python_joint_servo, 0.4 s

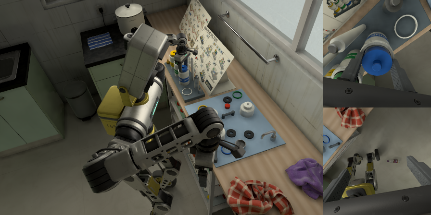R joints -16 138 44 92 -42 102 -147, 368 -269 479, 0 0 -100, 0 -100 0, 110. L joints 83 137 -95 115 -89 79 -43, 104 568 157, 0 0 -100, -35 -94 0, 52. Torso joints 446. Base. Camera 412 -639 1158, -26 63 -74, 96 26 -12
right.servo_j([-0.284, 2.406, 0.762, 1.611, -0.741, 1.785, -2.557])
right.gripper.move(0.110)
left.servo_j([1.454, 2.384, -1.651, 1.999, -1.561, 1.386, -0.748])
left.gripper.move(0.052)
torso.move(0.446)
base.move(0.000, 0.000, 0.000)

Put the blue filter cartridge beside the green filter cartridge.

left.servo_j([1.454, 2.380, -1.655, 1.993, -1.560, 1.384, -0.759])
left.gripper.move(0.066)
